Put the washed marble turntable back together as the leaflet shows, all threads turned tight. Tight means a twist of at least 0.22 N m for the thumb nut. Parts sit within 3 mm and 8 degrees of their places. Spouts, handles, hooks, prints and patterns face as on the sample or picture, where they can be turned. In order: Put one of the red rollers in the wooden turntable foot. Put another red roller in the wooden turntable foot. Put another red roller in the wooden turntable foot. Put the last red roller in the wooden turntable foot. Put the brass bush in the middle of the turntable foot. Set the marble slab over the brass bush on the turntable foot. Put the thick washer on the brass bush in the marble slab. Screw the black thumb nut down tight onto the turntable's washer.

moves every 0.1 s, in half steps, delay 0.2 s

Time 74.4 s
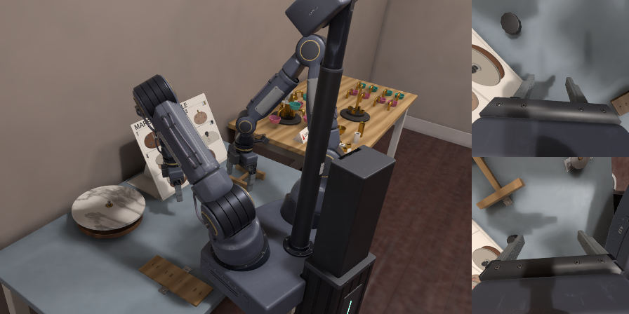C530 R520710573496600497559500419110e568587568 L469720562512599503520500402064e459606506

R582490575502500499500 L613502516501514497500
R582488575 L610502516501514497500
R579488575503500498500 L607504515501514497500
R579490575 L610502516501514497500
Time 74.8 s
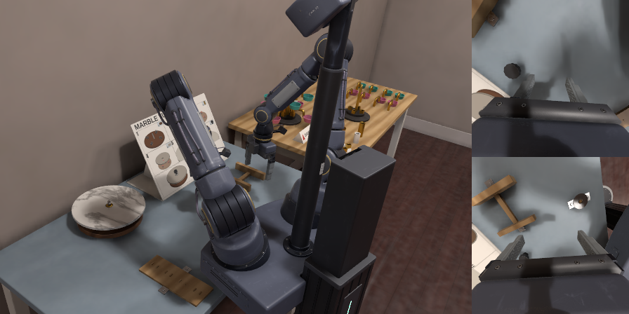C530 R537708589497600497559500419110e582587570 L493721566513599501510500400064e468605515

R578490573 L607502515499512498500
R579488575501500497500 L607502515499514498500
R579488575 L609502514501514497500
R578488573 L607502515501514497500
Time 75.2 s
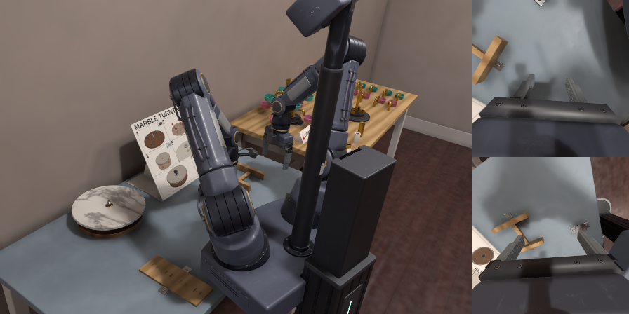C530 R554706606498600498558500419110e591587570 L516722570515599500500500400064e479607524

R581488574 L610504516501514497500
R578490573503500498500 L605504514501512497500
R577494571 L596508512501512497500
R576496569 L584514510502512499500
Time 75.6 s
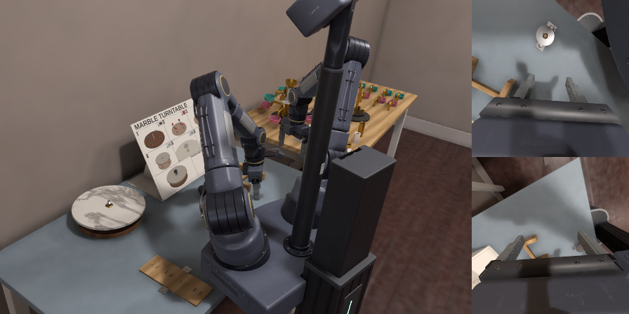C530 R572703622498600498559500419110e594589572 L539723573516599498489500401064e492611532

R568504558 L560520508502508499500
R556510546 L539522503
R536514528 L517520502501502497500
R521514513 L504516500
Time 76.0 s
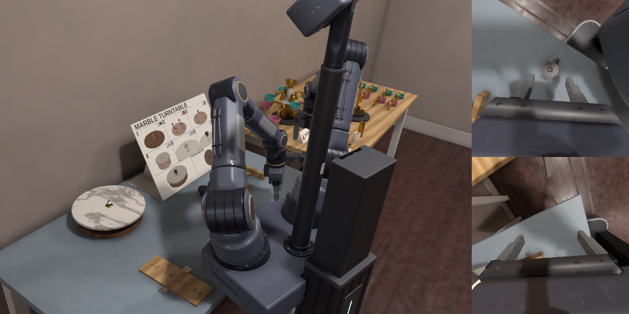C530 R588703637499600499558500419110e595592579 L557726576516599497482500402064e504616538

R508508502502500499500 L499508498500500500500
R503502498
hold
hold
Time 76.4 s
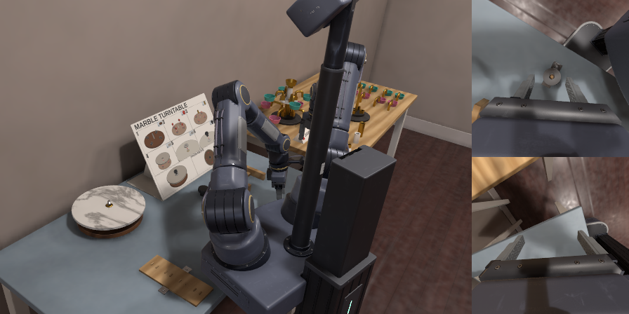C530 R593706641499600500558500419110e596595583 L559730577517598497481500402064e506619540

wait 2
L501504497
L501512495
L503522494
L502526492
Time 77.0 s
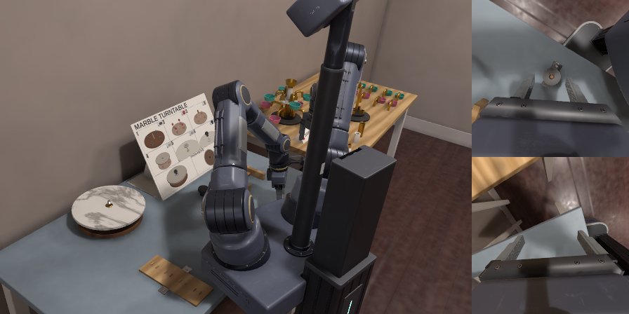C530 R593706641500600500559500419110e596595583 L559730576517598497481500402064e506619540

L501522495e512510505
L500512496
hold
L499500498
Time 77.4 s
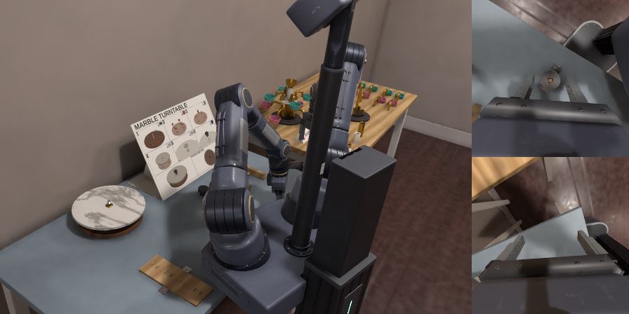C530 R593707641500600500559500419110e596595583 L559735576517599496481500402064e508621541

L499500498502500499460
L499498498500500500460
L499498498500500500460
hold
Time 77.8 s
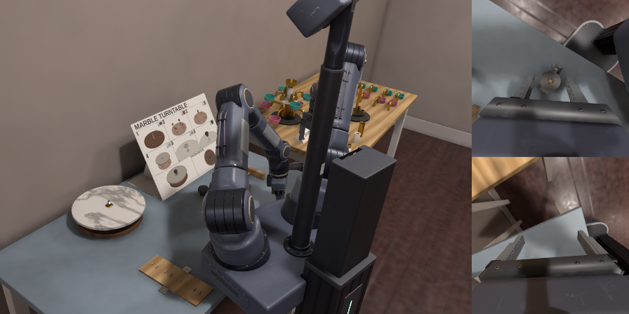C530 R593706641500600500559500419110e596595583 L559736575517598497481500402064e508622541

hold
L501498497
hold
L501498497500500500460
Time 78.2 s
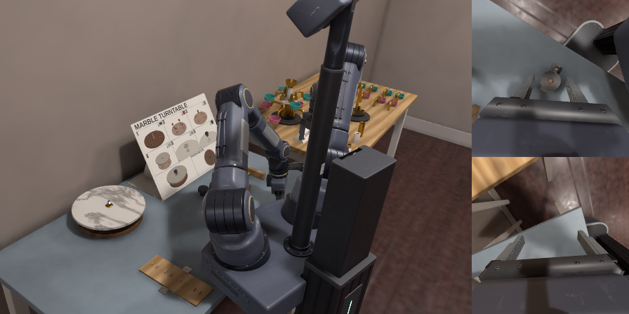C530 R593706641500600500559500419110e596595583 L559736576517598497481500402060e508622541

L501498497500500500460
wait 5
L499490498
L496478498
L491464496500498500500
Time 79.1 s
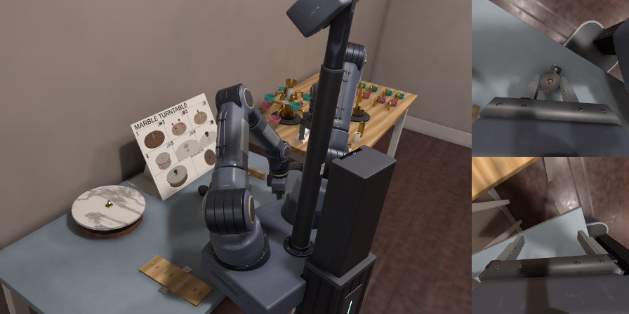C530 R593706641500600500559500419110e596595583 L560736575517598496481500402041e508622541

L480454493500492500500
L460452490500484500500
L439456486500478500500
L419468484500470500500
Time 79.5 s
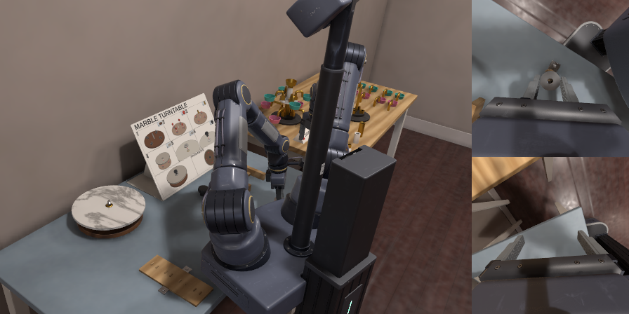C530 R593706641500600500559500419110e596595583 L557729575517598497483500401041e505617538

L407476482500466500500
L401480480500464500500
L400480478500462500500
L399480479500462500500
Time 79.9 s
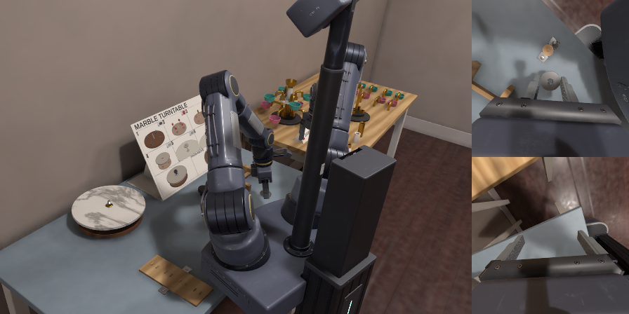C530 R593706641500600500559500419110e596595583 L544722573518598500501500400041e495608530

L399480479498462501500
L401480480498462501500
L401480480500462500500
L396480479501462502500
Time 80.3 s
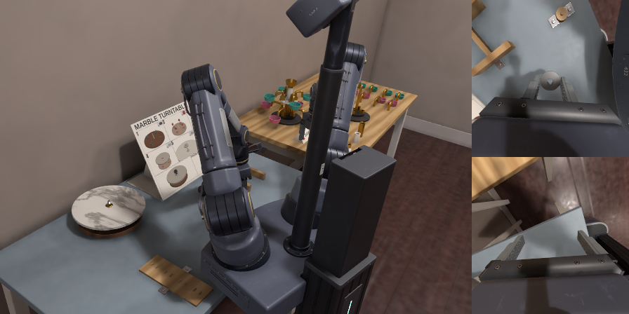C530 R593706641500600500559500419110e596595583 L520718568517598506532500405041e484601520

L400480478500464500500
L400480478500462500500
L399480479500462500500
L397480480498462501500
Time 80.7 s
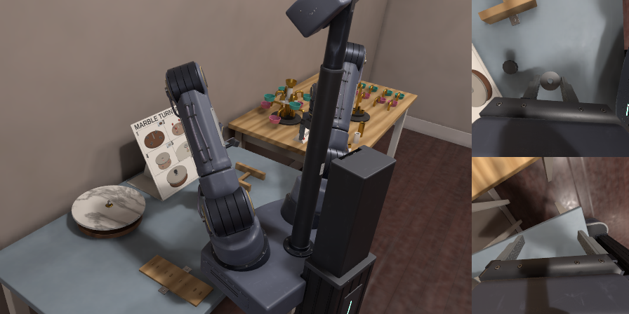C530 R593706641500600500559500419110e596595583 L498714564515598510557500418041e475597509

L397480480498462501500
L397480480501462502500
L398480478501462502500
L400480478500464500500
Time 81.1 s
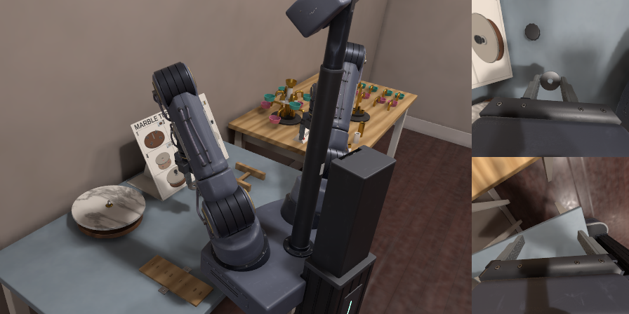C530 R593706641500600500559500419110e596595583 L480710561512598513575499434041e469595499

L399480479500462500500
L399480479500462500500
L399480479500462500500e490500487
L398478478501462502500
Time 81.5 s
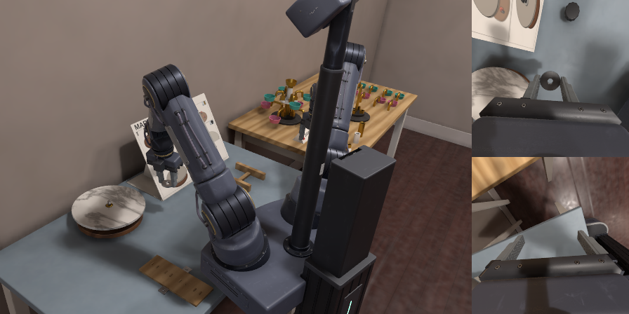C530 R593706641500600500559500419110e596595583 L458706557508598516590499457041e465595492

L400480478501462502500
L396480479500462500500
L399482479500462500500
L410488480498466501500
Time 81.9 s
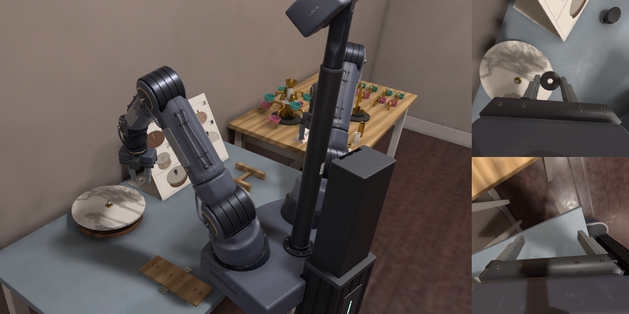C530 R593706641500600500559500419110e596595583 L433702552502598518599500488041e463595489

L426498482498472501500
L445508488501480502500
L463516491501486502500
L481516495
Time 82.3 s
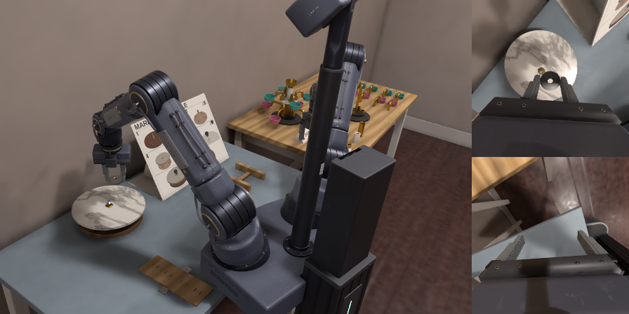C530 R593706641500600500559500419110e596595583 L414699549498599517599500513041e459598490

L495514496
hold
L502502499
hold
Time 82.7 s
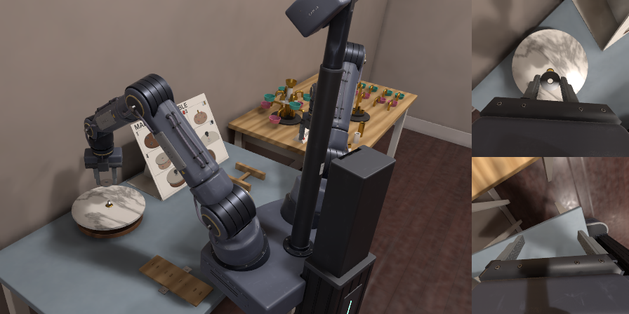C530 R593706641500600500559500419110e596595583 L409703548497599517598500519041e456601491

hold
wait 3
L501510497
L501524497
L502544496
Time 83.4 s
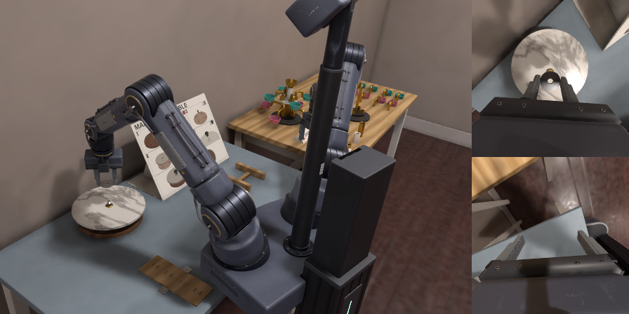C530 R593706641500600500559500419110e596595583 L409703548497598517598500519041e456601491

L503556498
L503558498
L501546497
L501532497
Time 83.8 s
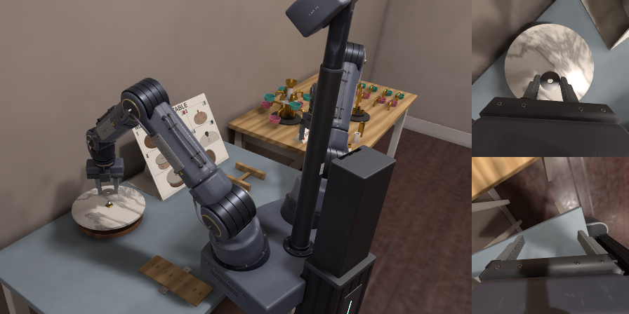C530 R593706641500600500559500419110e596595583 L409714548497599517598500519041e453604494

L501520497
L501510497
L501506497
hold
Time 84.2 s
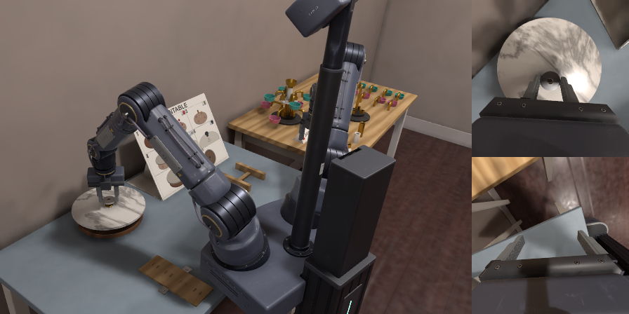C530 R593706641500600500559500419110e596595583 L409720548497599517598500519041e450608496

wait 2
L501500497
L501504497
L502510499
L500512500
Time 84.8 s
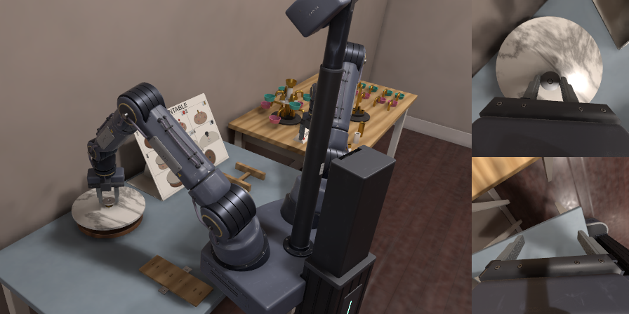C530 R593706641500600500559500419110e596595583 L409721548497598517598500519041e450608496

L499510498
L501506497502500499515
hold
hold
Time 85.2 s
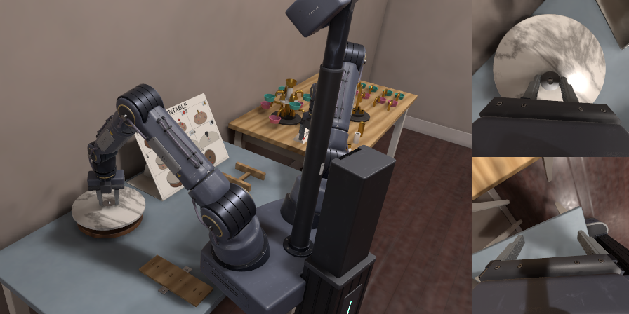C530 R593706641500600500559500419110e596595583 L409723548497599517598500519041e449610497

hold
hold
hold
hold
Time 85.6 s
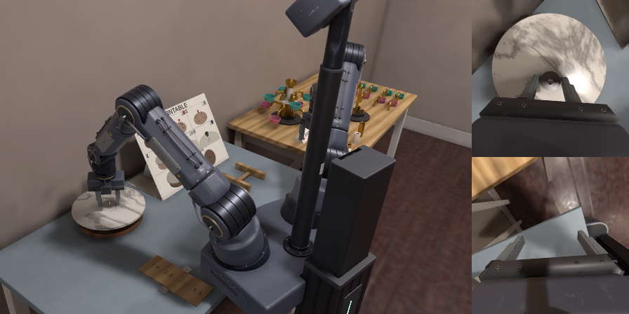C530 R593706641500600500559500419110e596595583 L409724548497598517598500519055e449610497

hold
L500490500
L502480499500498500500
L508468502498494501500
L518464508498490501506
L532470516497482499500
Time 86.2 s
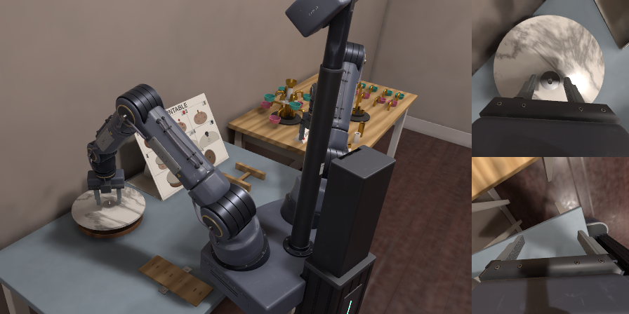C530 R593706641500600500559500419110e596595583 L409722548497598517598500519056e450609496

L542478522497474499500
L555490528497468499500
L563500533497464499500
L565506534496462498500
